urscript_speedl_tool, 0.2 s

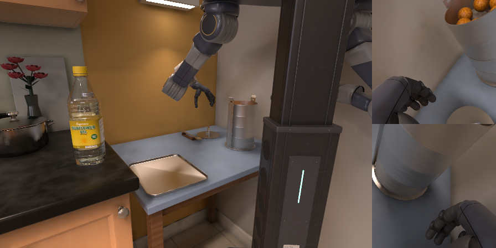R 433 296 932, 4 99 -16, -22 17 96, 25, tips 15 26 124, 23 67 125, 6 67 125, -10 40 66, -21 39 59. L 104 209 1206, 5 100 1, -98 5 -18, 77, tips 15 -2 124, 21 -93 125, 4 -96 125, -12 -96 122, -28 -97 106. Base. Camera 403, 0 26 97, 100 0 0

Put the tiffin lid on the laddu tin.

speedl(in_tool([0.000, 0.000, 0.000, 0.00, 0.00, 0.00]), a=5) # right
rq_move(188) # right
set_thumb([0.000, 0.000, 0.000]) # right
set_index([0.000, 0.000, 0.000]) # right
set_middle([0.000, 0.000, 0.000]) # right
set_ring([0.000, 0.000, 0.000]) # right
set_little([0.000, 0.000, 0.000]) # right
speedl(in_tool([-0.020, -0.044, 0.117, -0.01, 0.02, 0.26]), a=5) # left
rq_move(98) # left
set_thumb([0.001, -0.027, 0.001]) # left
set_index([0.000, 0.045, 0.000]) # left
set_middle([0.000, 0.042, 0.000]) # left
set_ring([0.000, 0.042, 0.000]) # left
set_little([0.000, 0.033, 0.013]) # left
set_base([0.000, 0.000, 0.00])
